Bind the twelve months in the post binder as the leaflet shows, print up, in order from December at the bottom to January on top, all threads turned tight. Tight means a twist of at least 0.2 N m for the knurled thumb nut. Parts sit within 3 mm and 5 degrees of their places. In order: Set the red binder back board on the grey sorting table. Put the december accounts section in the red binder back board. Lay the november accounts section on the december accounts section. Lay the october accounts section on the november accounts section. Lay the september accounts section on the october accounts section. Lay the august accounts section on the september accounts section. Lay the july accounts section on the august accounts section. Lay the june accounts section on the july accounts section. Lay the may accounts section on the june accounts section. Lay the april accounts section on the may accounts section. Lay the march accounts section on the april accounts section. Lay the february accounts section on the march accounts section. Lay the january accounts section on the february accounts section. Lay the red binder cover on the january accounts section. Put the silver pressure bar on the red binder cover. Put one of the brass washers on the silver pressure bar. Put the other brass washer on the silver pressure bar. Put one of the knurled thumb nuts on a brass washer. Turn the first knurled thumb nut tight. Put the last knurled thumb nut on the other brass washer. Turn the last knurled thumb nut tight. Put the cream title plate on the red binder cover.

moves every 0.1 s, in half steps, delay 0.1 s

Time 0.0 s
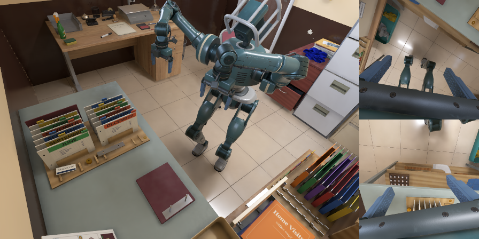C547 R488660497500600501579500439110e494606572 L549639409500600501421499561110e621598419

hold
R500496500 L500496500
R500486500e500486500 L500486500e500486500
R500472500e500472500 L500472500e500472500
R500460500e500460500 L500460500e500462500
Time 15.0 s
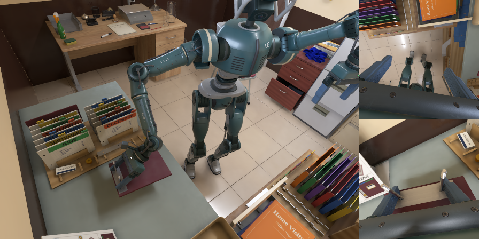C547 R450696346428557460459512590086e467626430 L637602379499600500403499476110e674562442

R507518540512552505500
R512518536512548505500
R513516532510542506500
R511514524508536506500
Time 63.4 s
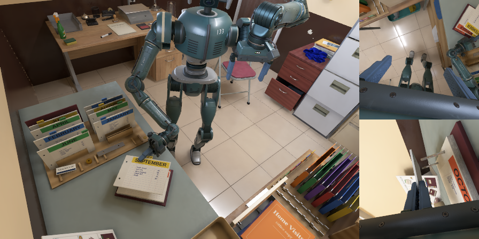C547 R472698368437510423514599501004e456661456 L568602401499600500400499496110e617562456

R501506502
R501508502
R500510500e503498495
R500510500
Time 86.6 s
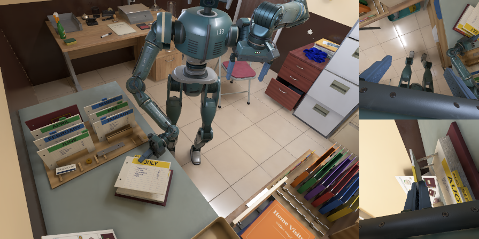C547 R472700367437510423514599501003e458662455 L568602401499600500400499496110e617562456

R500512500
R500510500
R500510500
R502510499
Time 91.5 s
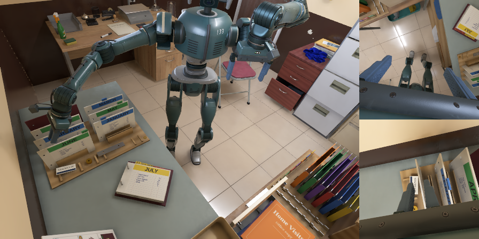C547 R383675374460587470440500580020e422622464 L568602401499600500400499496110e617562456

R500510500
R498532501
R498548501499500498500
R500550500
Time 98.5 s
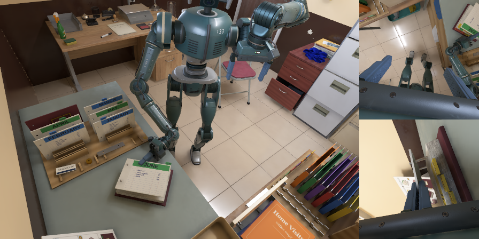C547 R472705367436508424512599500003e462664456 L568602401499600500400499496110e617562456

R501498504
R501504504
R500510500
R502510499
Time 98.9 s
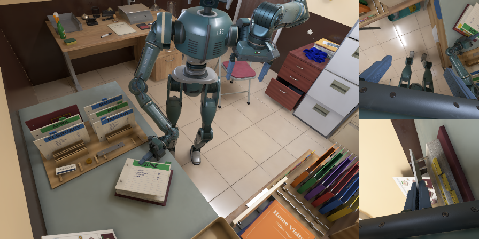C547 R472705367436509423514599500003e461664456 L568602401499600500400499496110e617562456

hold
hold
hold
R502502501
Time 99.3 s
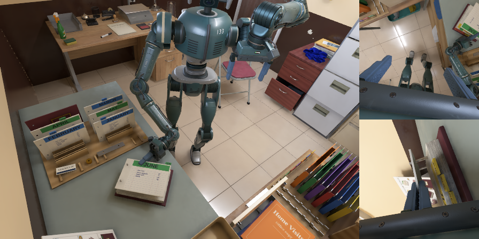C547 R472705367436508424512599500003e462664456 L568602401499600500400499496110e617562456

R504498501
R502496501
R503498503
R501500504
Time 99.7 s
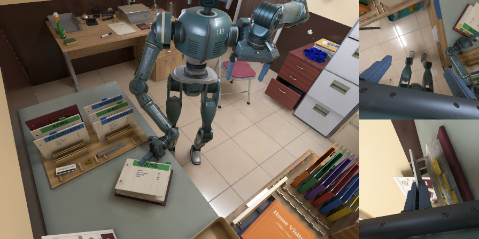C547 R472705367436509424514599501003e461664456 L568602401499600500400499496110e617562456

R499500502
hold
R498500501
R499500498
hold
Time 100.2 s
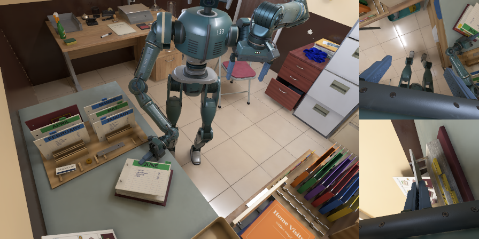C547 R472705367437509423514599501003e460664456 L568602401499600500400499496110e617562456

R503498497
hold
R504498499
R504500501
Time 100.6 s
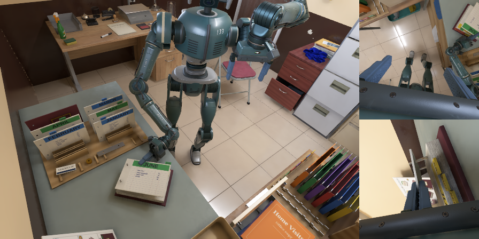C547 R472705367436510424514599501003e461664456 L568602401499600500400499496110e617562456

R502504501
R501508502
R501508502
hold
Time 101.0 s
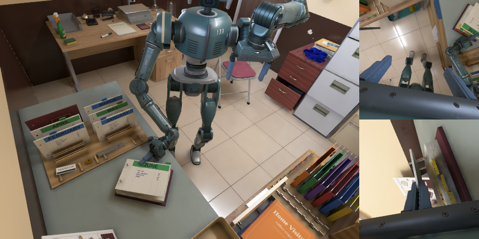C547 R472706367436509424514599501003e461664456 L568602401499600500400499496110e617562456

hold
hold
R502500499500500500532
hold
R500500500
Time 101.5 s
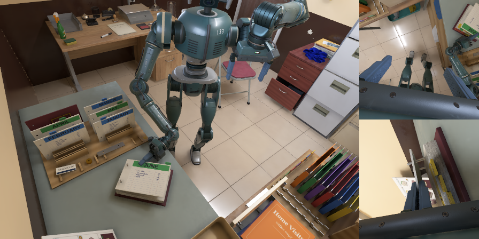C547 R472706367436510424514599501008e462664456 L568602401499600500400499496110e617562456

hold
hold
hold
R511500509
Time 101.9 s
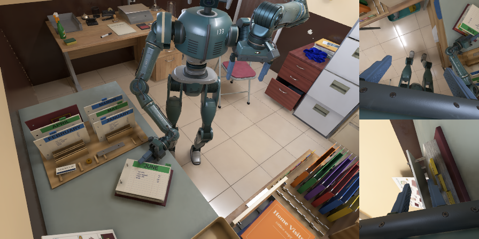C547 R472706367436509424514599501035e462664456 L568602401499600500400499496110e617562456

R534498524
R554496535
R563494540
R548478530509496502500e497496497
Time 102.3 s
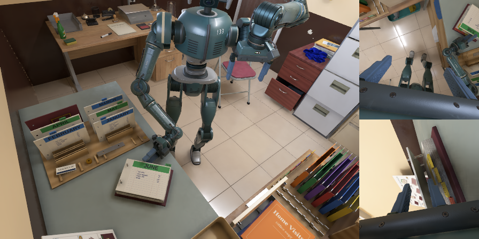C547 R478706371436510424514599501035e463666457 L568602401499600500400499496110e617562456

R509454510523490508500
R465436495537484512485
R434430494548480515500
R416434505552476516500
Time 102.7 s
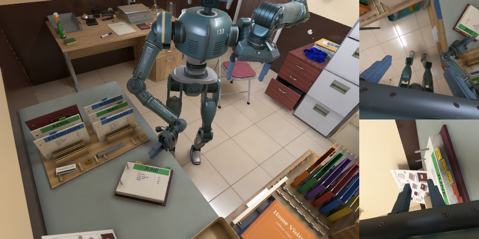C547 R482697375441519422509598517029e455661457 L568602401499600500400499496110e617562456

R404442521552474516500e379412534
R401452539552476516500e387408549
R397458554552476516500
R402464565550476515500
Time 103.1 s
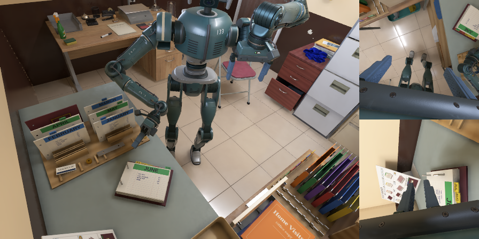C547 R462685379451542424491584553020e430644464 L568602401499600500400499496110e617562456

R405470575550478515500
R408474584548478514500
R410476592548478514500
R414480599548478514500
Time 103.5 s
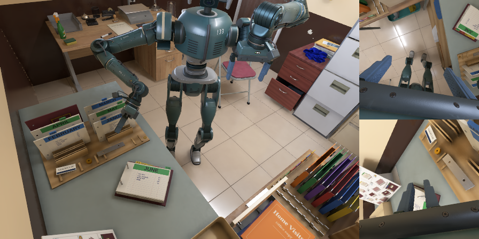C547 R442678395458563435471559576020e413626482 L568602401499600500400499496110e617562456

R421484602548478514500
R428488604548478514500
R437494599548476514500
R450500581543478513500
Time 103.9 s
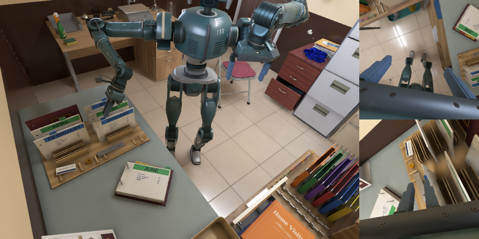C547 R425674417461579453453527584020e407611503 L568602401499600500400499496110e617562456

R468506555536482510500
R483508530527488507500
R493504512513494502500
hold
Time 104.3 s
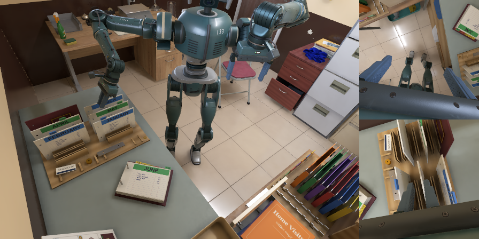C547 R418675430460586469441501581020e407606511 L568602401499600500400499496110e617562456

hold
hold
R502524501
R503546503499500498500
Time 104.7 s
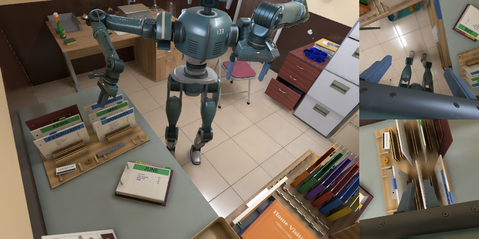C547 R418675430460587470440500580020e407606511 L568602401499600500400499496110e617562456

R503554503
R500546500
R500540500
R500530500500500500480
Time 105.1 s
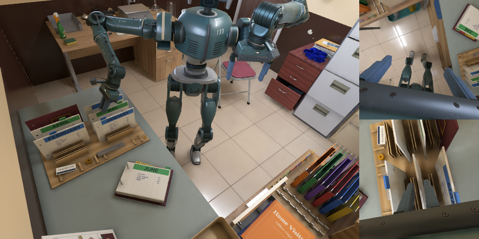C547 R418685431461587470440501580020e407608508 L568602401499600500400499496110e617562456

R501516502
hold
R502500499
R500498500
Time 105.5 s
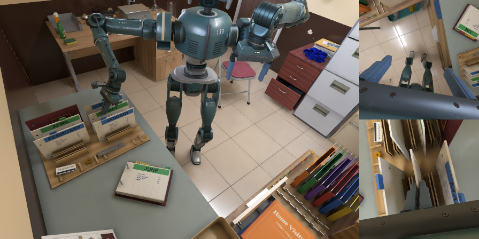C547 R418689431461587470440501580004e407609507 L568602401499600500400499496110e617562456

R500488500
R500474500
R500460500
R500448500
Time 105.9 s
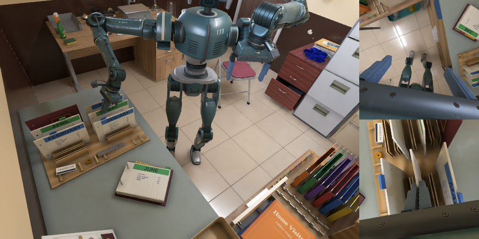C547 R418686431461587470440501580003e407608507 L568602401499600500400499496110e617562456

R500436500
R500422500e501494525
R500402500
R500382500500502500500
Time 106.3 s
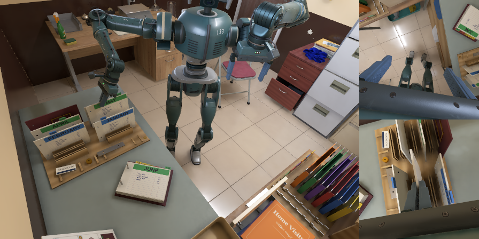C547 R418673431461587470440501580003e408606512 L568602401499600500400499496110e617561456

R500370500
R504376493496502499500
R521418465477512492500
R541472432458524485500
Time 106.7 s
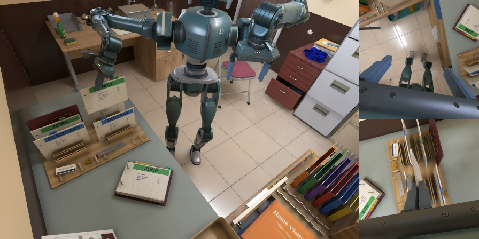C547 R418647430461587469441502580003e408605514 L568602401499600500400499496110e617561456

R561514406451528481500
R574538396451526481500
R579550398452526485500
R578556403452526485500
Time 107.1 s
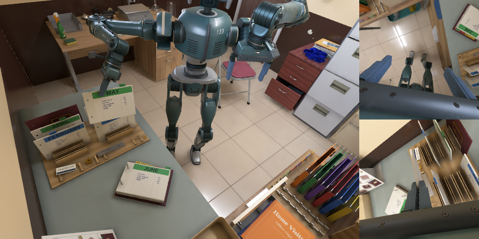C547 R430647413463578449459535584003e407610502 L568602401499600500400499496110e617561456

R580562407452524485500
R579566411452524486500
R578570417452524486500e552576404
R577574420451524487500e566586411
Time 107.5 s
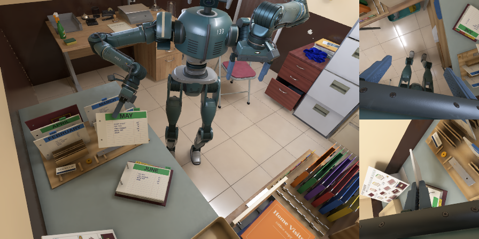C547 R446659393459561432479566572003e413624480 L568602401499600500400499496110e617561456

R574578425449526488500e580594421
R573584434446526486500e593598432
R567586444447524488500
R557588453449524488500
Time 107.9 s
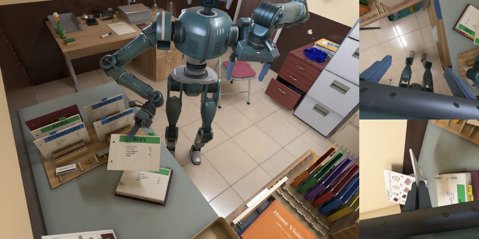C547 R462675376450539422499589545003e430643463 L568602401499600500400499496110e617561456

R543580467454520490500
R530568481462516492500
R516556491471512494500
R507544496478510496500
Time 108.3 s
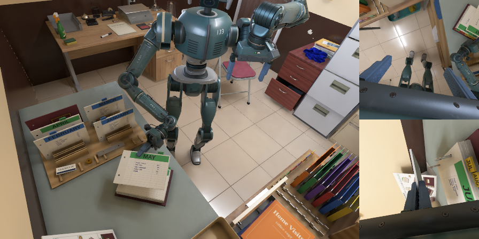C547 R471691368440517422512599512003e450659457 L568602401499600500400499496110e617562456

R502526499487504499500
R502510501
R501502502
hold
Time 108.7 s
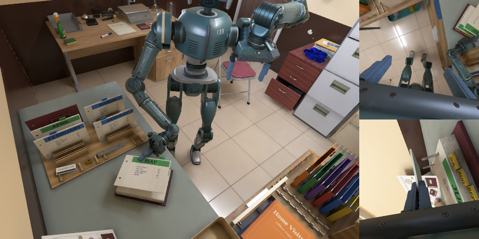C547 R472697368437509423513599501003e457663457 L568602401499600500400499496110e617562456

hold
R499504498
R499506496
R501508496498500499500
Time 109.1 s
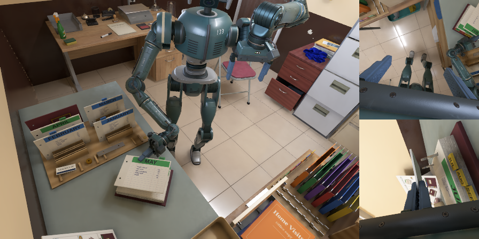C547 R472698368437509423513599501003e457663457 L568602401499600500400499496110e617562456

R499506498
R499508498
R500510500
R500510500
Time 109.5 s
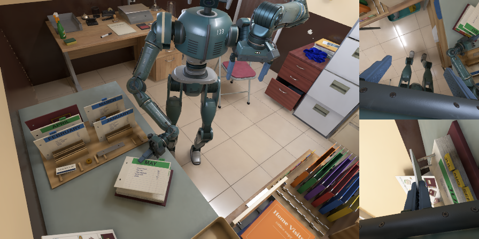C547 R472700367437509423514599500003e458663457 L568602401499600500400499496110e617562456

R502510499500500500500
R502510499
R500510500
R500510500
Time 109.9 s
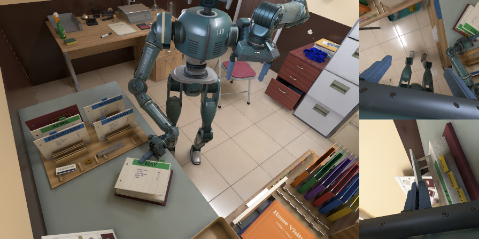C547 R472702367436509423514599500003e459664457 L568602401499600500400499496110e617562456

R500510500
R500510500
R500510500
R500512500
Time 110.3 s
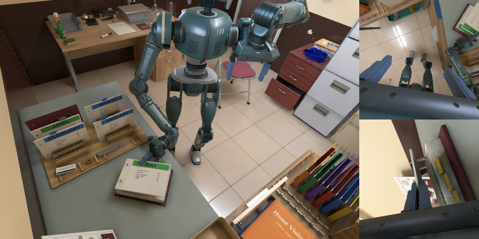C547 R472704367436509423514599500003e461665457 L568602401499600500400499496110e617562456

R500514500
hold
hold
hold
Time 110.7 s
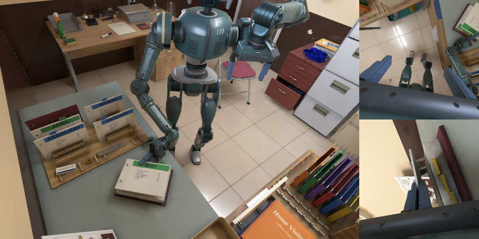C547 R472705367436507423512599499003e462666457 L568602402499600500400499496110e617562456

R501502502
R501498504
R500496500
R499498496
R499504496
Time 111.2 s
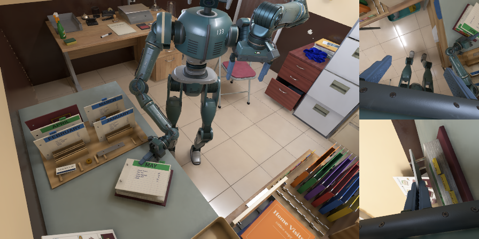C547 R472705367437509423514599500003e461665457 L568602401499600500400499496110e617562456

R500510500
Re503496497
hold
R500508500
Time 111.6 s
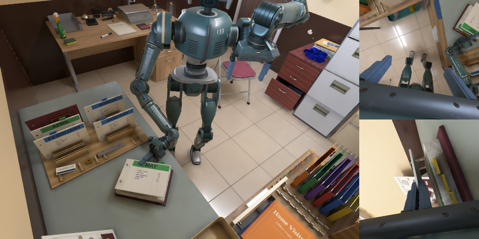C547 R472705367436507423512599500003e462665457 L568602402499600500400499496110e617561456

hold
R500506500
R500500500
R502494499
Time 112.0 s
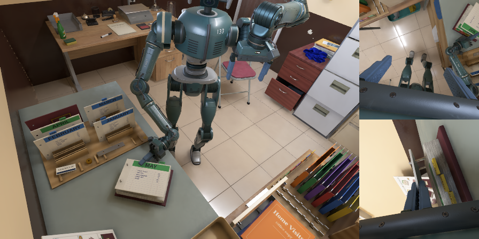C547 R472705367436508423512599500003e462665456 L568602401499600500400499496110e617561456

R502494501
R501496504
hold
R498498501
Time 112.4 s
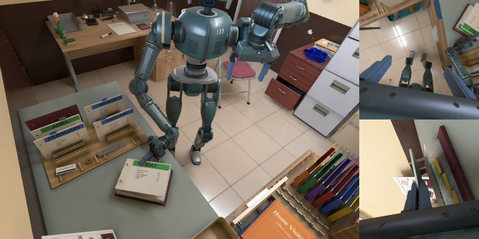C547 R472704367437510423514599501003e461664457 L568602401499600500400499496110e617561456

hold
R496498499
R497500497
R499500496
R501498498
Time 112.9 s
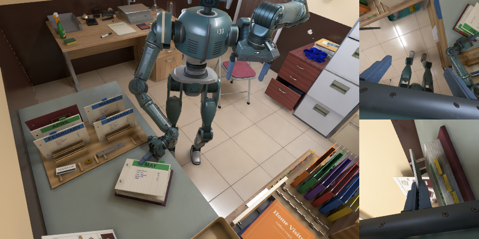C547 R472704367437509423514599500003e460664457 L568602401499600500400499496110e617561456

R503498497
R504498499
R504500501
R501506502
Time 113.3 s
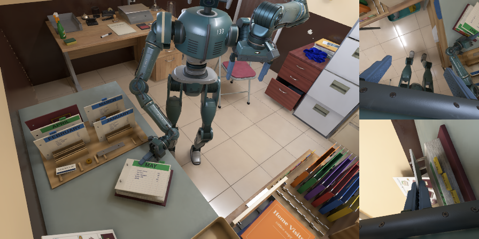C547 R472704367436509424514599501003e461664456 L568602401499600500400499496110e617561456

R501512502
R500512500
hold
hold
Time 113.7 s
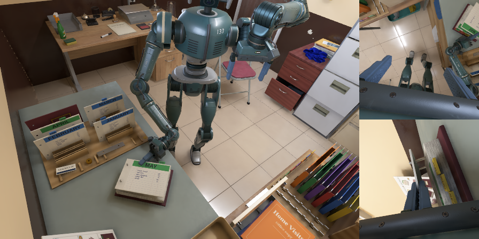C547 R472705367436507423512599499003e462665457 L568602402499600500400499496110e617561456

hold
R502502499
R502498501
hold
R501500504
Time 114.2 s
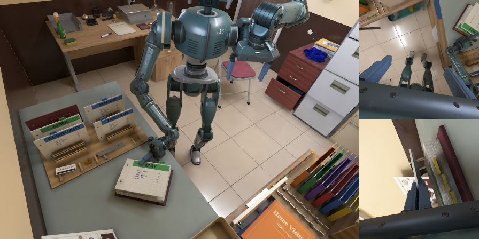C547 R472705367436508423513599500003e462665457 L568602401499600500400499496110e617561456

R499500504
hold
R496500501
R495500497
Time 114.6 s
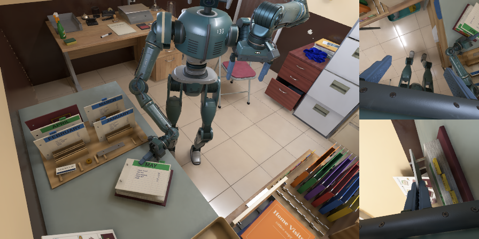C547 R472705367437509423514599500003e461665457 L568602401499600500400499496110e617561456

hold
R498500494
R501500496
R503498495
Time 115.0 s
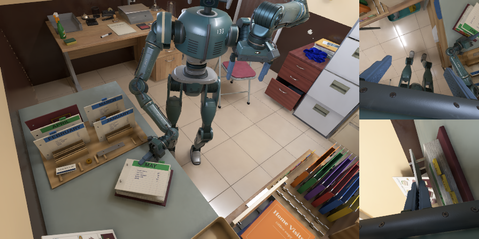C547 R472705367437509423514599500003e461665457 L568602401499600500400499496110e617561456

R504498499
R504500501
R502504501
R500508500
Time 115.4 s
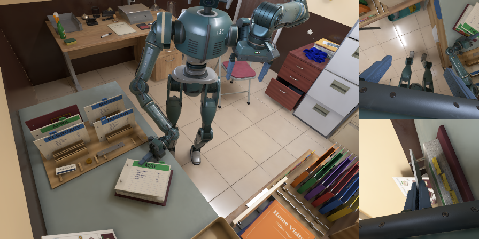C547 R472705367436509424514599500003e461665457 L568602401499600500400499496110e617561456

R500508500
hold
hold
hold
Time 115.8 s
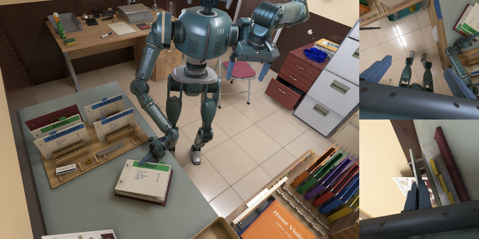C547 R472706367436509423514599500003e462665457 L568602401499600500400499496110e617561456

R500500500500500500524
hold
hold
hold
hold
